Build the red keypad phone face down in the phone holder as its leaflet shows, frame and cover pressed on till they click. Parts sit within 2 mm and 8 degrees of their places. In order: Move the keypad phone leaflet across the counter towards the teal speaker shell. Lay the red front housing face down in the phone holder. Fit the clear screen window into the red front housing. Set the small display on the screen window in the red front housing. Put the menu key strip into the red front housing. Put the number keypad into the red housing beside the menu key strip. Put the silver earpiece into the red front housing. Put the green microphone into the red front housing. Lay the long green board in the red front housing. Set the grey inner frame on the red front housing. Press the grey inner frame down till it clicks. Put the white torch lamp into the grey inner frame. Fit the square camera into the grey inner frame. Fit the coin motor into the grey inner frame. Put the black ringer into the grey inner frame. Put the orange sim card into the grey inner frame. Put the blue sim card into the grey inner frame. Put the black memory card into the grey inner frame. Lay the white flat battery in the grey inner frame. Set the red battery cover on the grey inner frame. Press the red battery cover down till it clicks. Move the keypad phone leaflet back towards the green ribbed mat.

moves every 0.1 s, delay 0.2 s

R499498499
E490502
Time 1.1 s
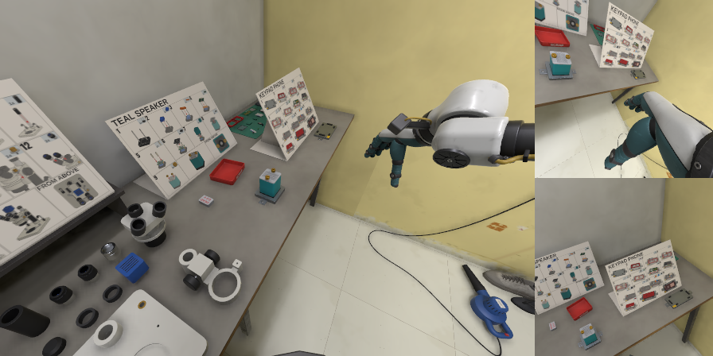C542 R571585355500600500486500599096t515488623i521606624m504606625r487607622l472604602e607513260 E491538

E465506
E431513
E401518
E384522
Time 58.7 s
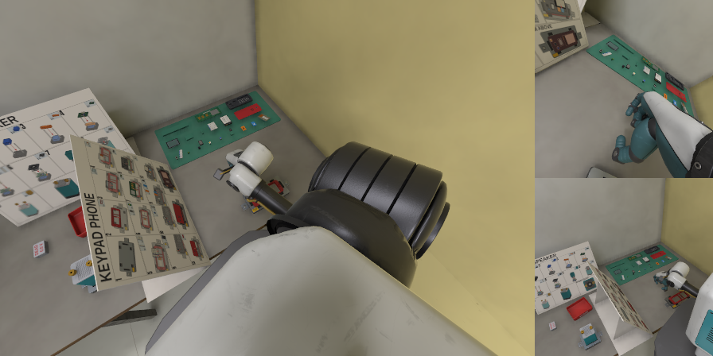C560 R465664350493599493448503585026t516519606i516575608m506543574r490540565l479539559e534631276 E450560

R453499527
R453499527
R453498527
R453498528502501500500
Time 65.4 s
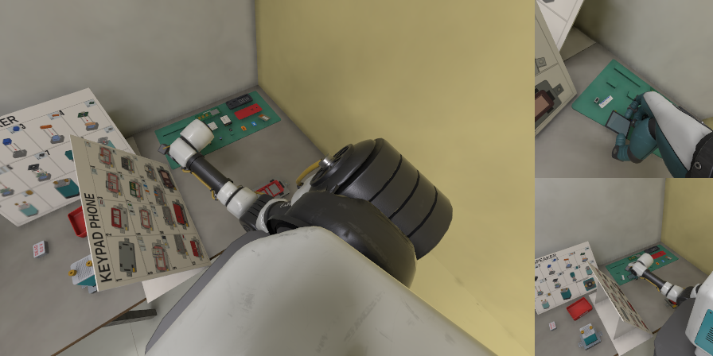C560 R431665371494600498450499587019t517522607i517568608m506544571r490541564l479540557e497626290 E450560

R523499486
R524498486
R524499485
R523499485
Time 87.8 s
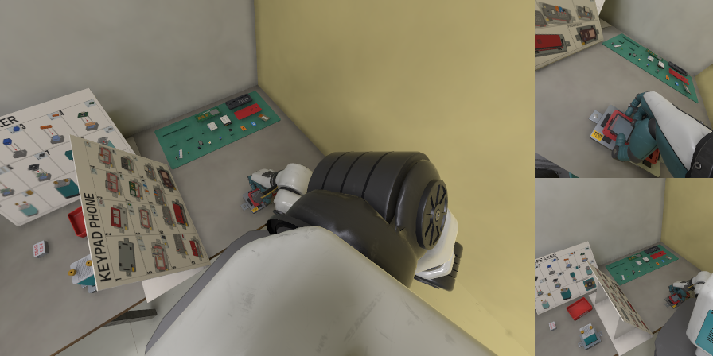C560 R490664328486598484441504581022t517521606i516574608m506543571r490541563l479540557e577610270 E450560

R500503500
R500503499
hold
hold
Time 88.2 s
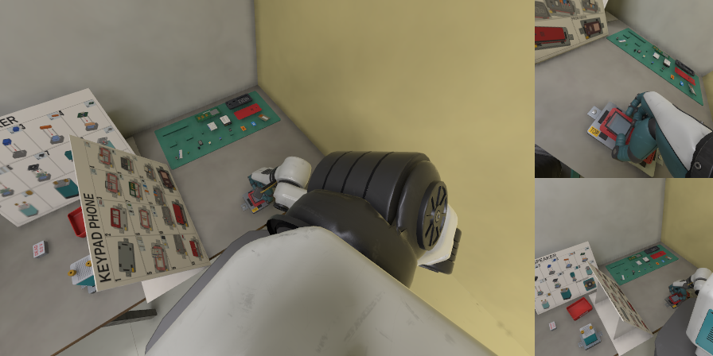C560 R491666328491598481438510578023t517521606i516574608m506543571r490541563l479540557e577610273 E450560

hold
hold
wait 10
R499502500499500496500
R499503501498499493500
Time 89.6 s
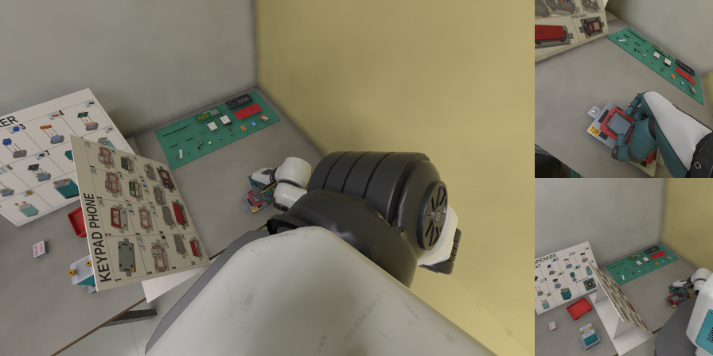C560 R491666328491598481438510578023t517521606i516575608m506543571r490541563l479540557e577610273 E450560

R499503500
R499502499500500498500
hold
hold
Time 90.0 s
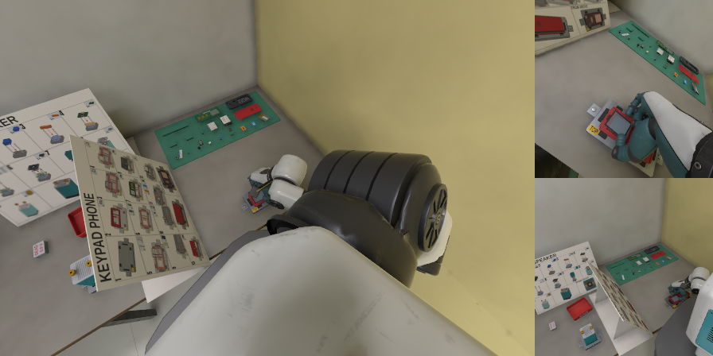C560 R491667328497598479438515577023t517521606i516575608m506543571r490541563l479540557e573614273 E450560

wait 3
Rt499499501i500499499m500500501r500499501l500500501
Rt499497501i500501499m500500502r500500502l500500502
Rt500496500m500500503
Rt500497500i500501500r500500502
Rl500499501
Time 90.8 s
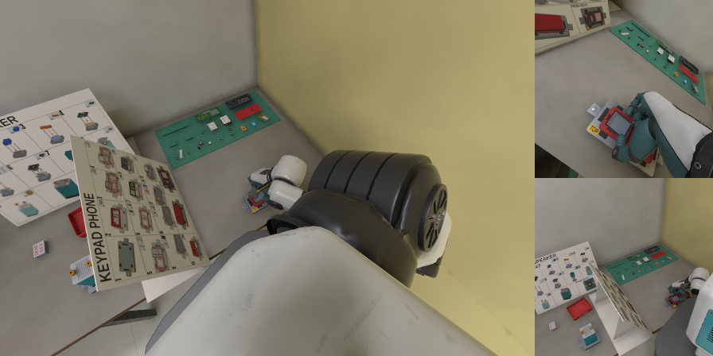C560 R491667328497598479438515577026t516519607i516576608m506543573r490541565l478540558e572614272 E450560

R498498500
R498494500
R498491500
hold
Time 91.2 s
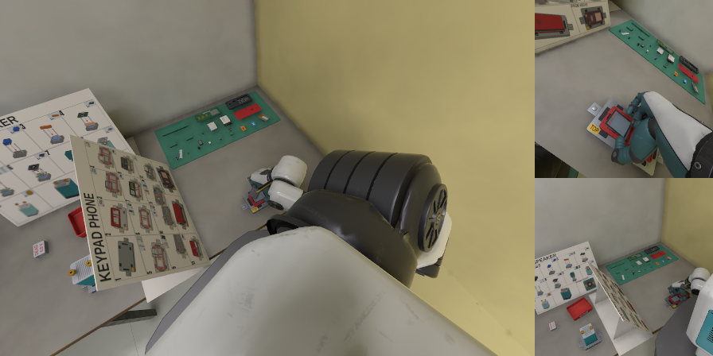C560 R491667328497598479438515577028t516517607i516576608m506543574r490540566l478539559e573614273 E450560

hold
hold
hold
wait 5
R497498498503507504500t500501500i500498500l501500500
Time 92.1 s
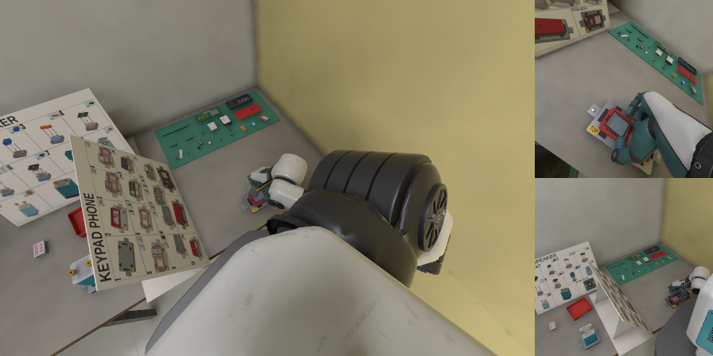C560 R491665328497598479438515577028t516517607i516576608m506543574r490540566l478539559e573613274 E450560

R495498496505515509500m500500498r500500499l501500499
R495500495505515509500t500501500m500501500r499500500l501500500
R496503496504511507500t500501500m500500501
R497504498m500500501r500500501l500500501
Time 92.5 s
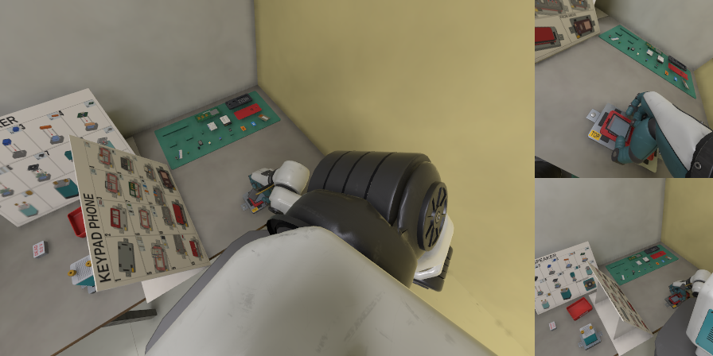C560 R490665328486598486450505586026t516518606i516575608m506544573r490540565l479539559e571615263 E450560

R498503500501502501500
hold
hold
hold
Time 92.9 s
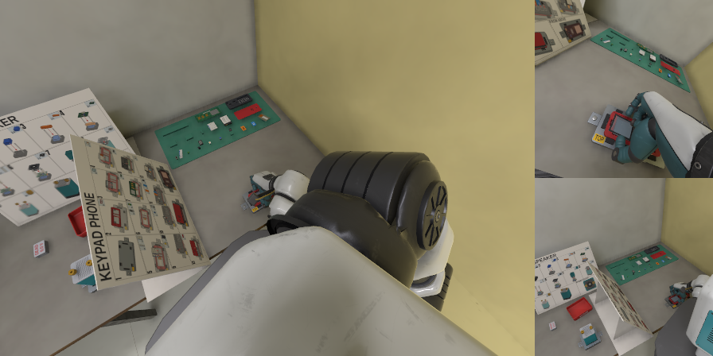C560 R489667328482598489454502589026t516519606i516575608m506544574r490540566l479539560e569615258 E450560

hold
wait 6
R499504500
R499508500
R498507499
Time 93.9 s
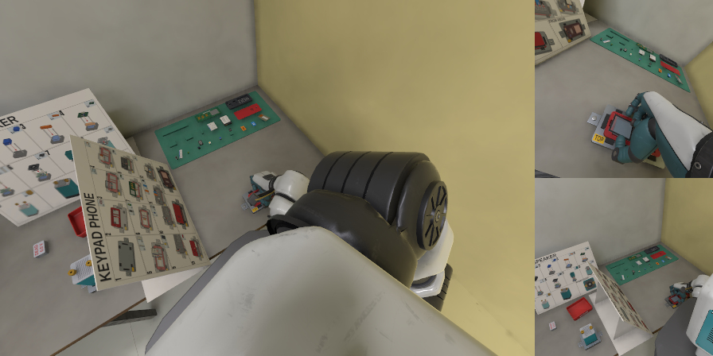C560 R489667328482598489454502589026t516519606i516575608m506544574r490540566l479539560e569615258 E450560

Ri500501500
hold
Ri500501501
Rt501504500i500496501
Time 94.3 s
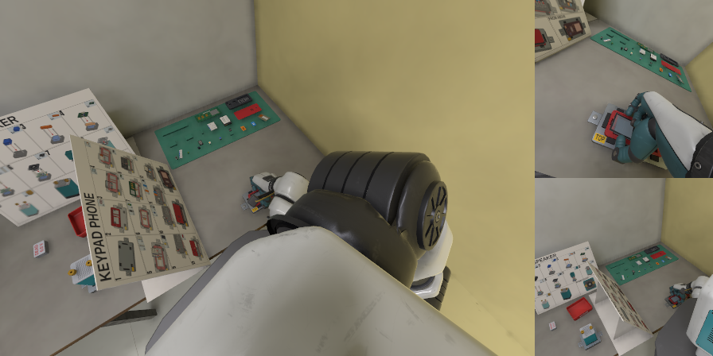C560 R489668328482598489454501589025t516519606i516574607m506544574r490540566l479539560e568616258 E450560

hold
Ri501496501
Ri500497501
R500502499
Rt500499500i500499500
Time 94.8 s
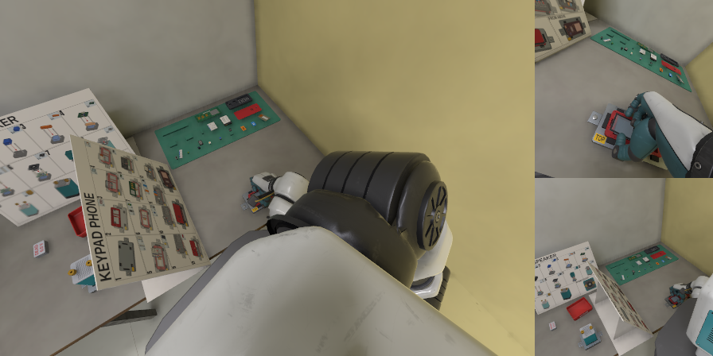C560 R489668328481598489454501589019t517523606i517569607m506544574r490540566l479539560e568616258 E450560

Rt500501500i500498500m500500497r500500498l500500498
Rr500500497
Rm500500497r500500497l501500497
Rt499502500i500499500m500500497r500500497
Rt500502500l500501498
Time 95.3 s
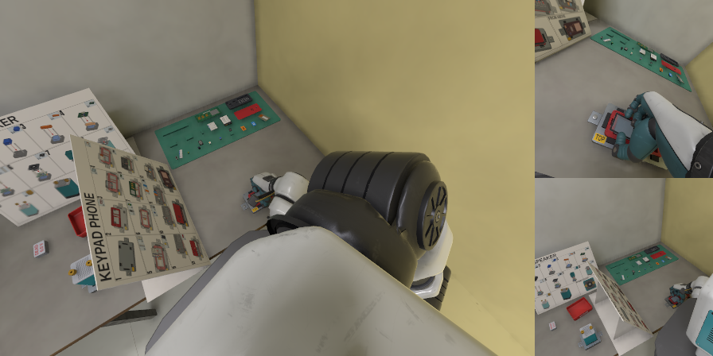C560 R489669328481598489454501589017t517524606i517567607m506544571r490540564l479539558e568616258 E450560

hold
Rm500500499r500501499l500501499
Rt499493501i499510502m500500505r500500504l500499504
Ri498512502
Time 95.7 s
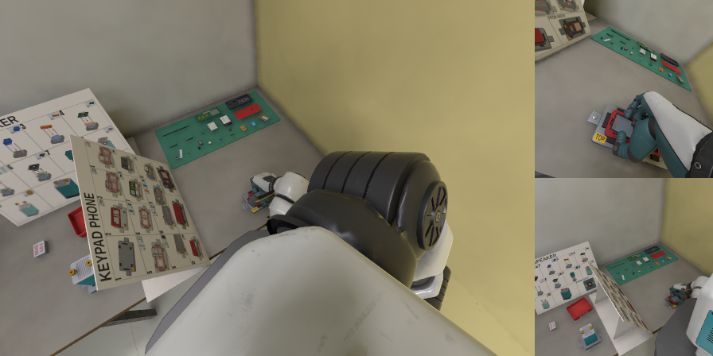C560 R489669328482598489454501589015t517526606i517567606m506544569r490541562l479540556e568616257 E450560

Rt499493501i498513502r500499503l500499503
Rt499493501i499509502r500500501
Rt499492501i499507502
Rt499492501i500498500
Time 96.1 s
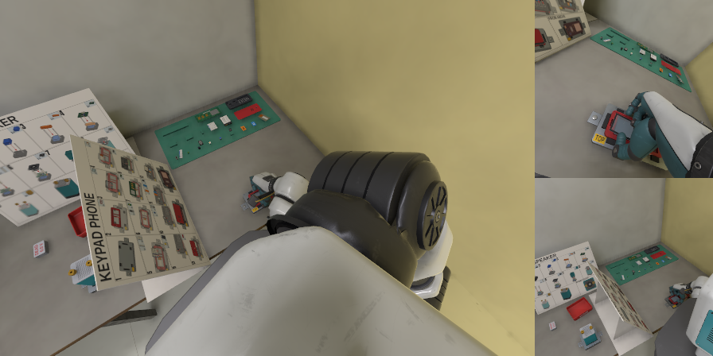C560 R489669328481598489454501589024t517523606i516579608m506544574r490540566l478539559e568616257 E450560

R500497498t499491501i500495499
R500490498t500491501
R500487497t500490501
Rt500500499i500499500
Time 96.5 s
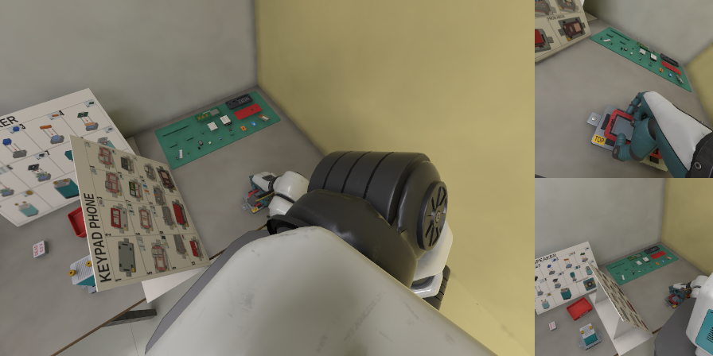C560 R489667327482598488454502589029t516516607i516576607m506544574r490540566l478539559e569615258 E450560

R499497500t500504499
hold
hold
Rt500501500
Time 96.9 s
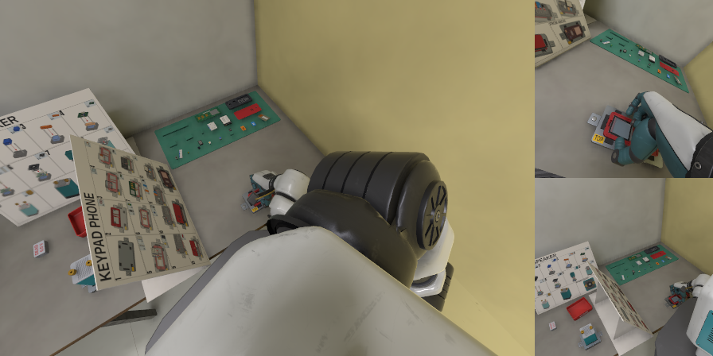C560 R489665328482598489454502589027t516517607i516576607m506544574r490540566l478539559e570615259 E450560

hold
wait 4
B500501504
B499504517
B499508534
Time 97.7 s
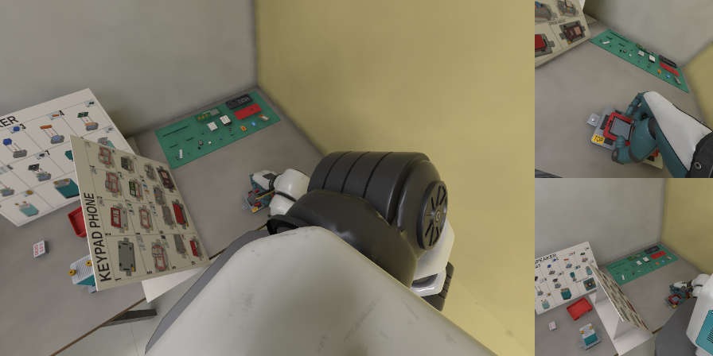C560 R489665327482598489454502589027t516518607i516576607m506544574r490540566l478539559e570615259 E450560

B498512550
B497514561
B497515565
B497515563
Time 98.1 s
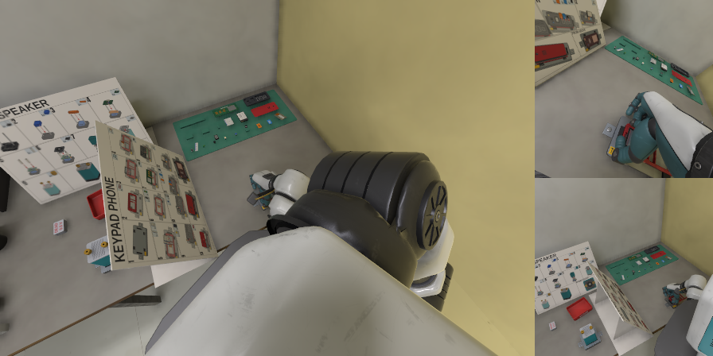C560 R489665327482598489454502589027t516518607i516576607m506544574r490540566l478539559e569615258 E450560

B498513556
B498510542
B499505524
hold
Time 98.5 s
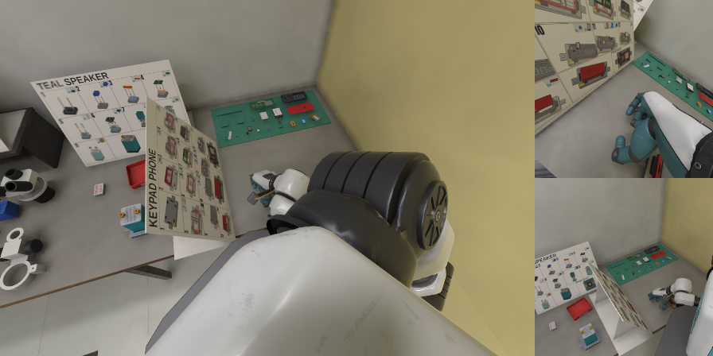C560 R490665328482598489454502589027t516518607i516576607m506544574r490540566l478539559e570615259 E450560

hold
hold
hold
hold
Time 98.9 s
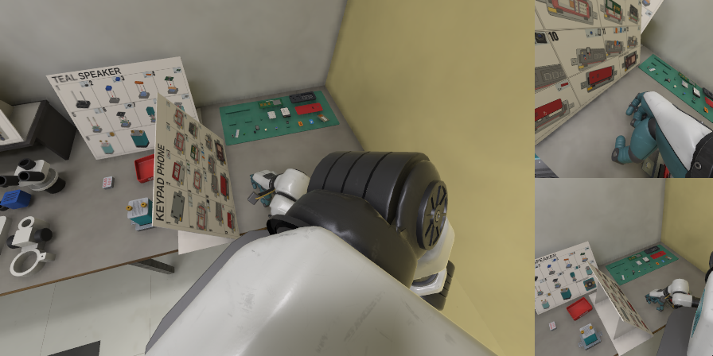C560 R489665328482598488454502589027t516518607i516576607m506544574r490540566l478539559e570615259 E450560

R504494501500507500500t499496502i499504502
R511491504500515500500
R518493506501523500500
R521497508501528500500
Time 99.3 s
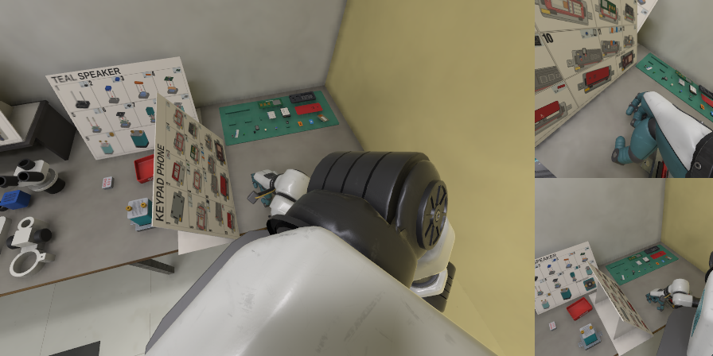C560 R493663329480598491467502594032t515515608i515579609m506544574r490540566l478539559e571614258 E450560

R523500508501531500500
R522499508501531500500
R522499507501532499500
R522499507501531499500
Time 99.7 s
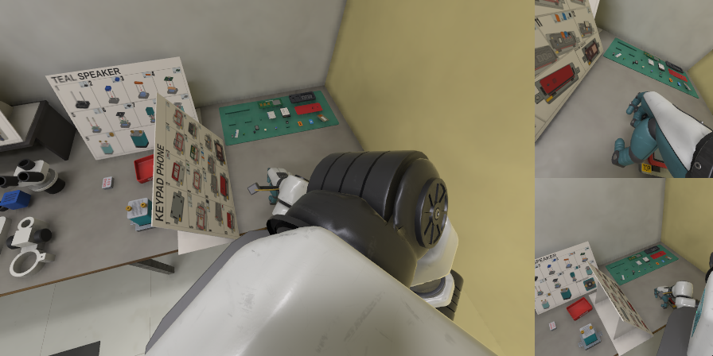C560 R501663332478597500505501600033t515514609i515579609m506544574r490540566l478539559e570614252 E450560

R521500505501531500500
R520500502500531500500
R518499499500531500500
R516499498500531499500
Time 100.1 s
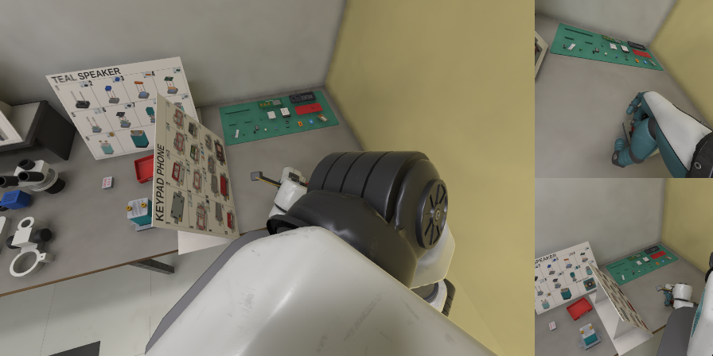C560 R512663334480597511552500585033t515514609i515579609m506544574r490540566l478539559e565616250 E450560

R515499497500531499500
R514499497500531500500
R515499496500531500500
R515500495499531500500
